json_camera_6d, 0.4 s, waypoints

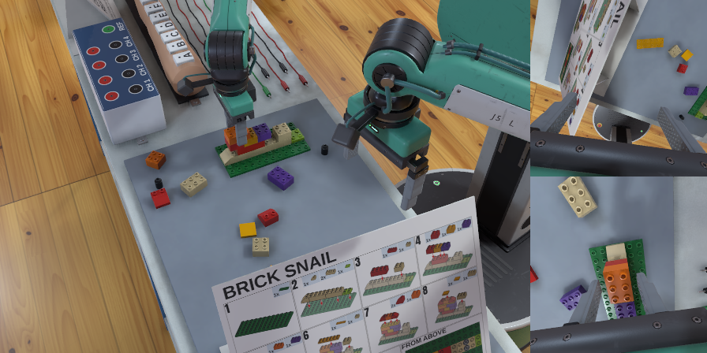R -60 -97 1315, 4 66 75, -40 -68 62, 49. L 162 -3 889, 3 66 75, -58 -60 55, 110. Base. Camera 1020, -3 -66 -75
{"right": {"position": [-0.060, -0.097, 1.315], "rotation": [-0.916, 0.326, -0.233, -0.398, -0.676, 0.620], "gripper": 0.049}, "left": {"position": [0.162, -0.003, 0.889], "rotation": [-0.812, 0.453, -0.368, -0.583, -0.599, 0.549], "gripper": 0.110}, "base": [0.000, 0.000, 0.000]}

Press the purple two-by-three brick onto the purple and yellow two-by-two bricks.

{"right": {"position": [-0.048, -0.109, 1.286], "rotation": [-0.964, 0.224, -0.145, -0.263, -0.715, 0.647], "gripper": 0.049}, "left": {"position": [0.162, -0.002, 0.890], "rotation": [-0.812, 0.453, -0.368, -0.583, -0.598, 0.550], "gripper": 0.110}, "base": [0.000, 0.000, 0.000]}
